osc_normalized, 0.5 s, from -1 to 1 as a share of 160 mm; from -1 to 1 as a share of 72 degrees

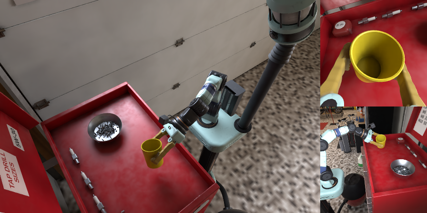R 474 101 1485, 87 0 -49, -23 -88 -42, 69. Camera 657 401 2181, -36 -51 -78, -81 59 0

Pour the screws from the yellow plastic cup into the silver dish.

[-0.222, 0.438, -0.168, -0.297, 0.046, 0.139, -0.19]
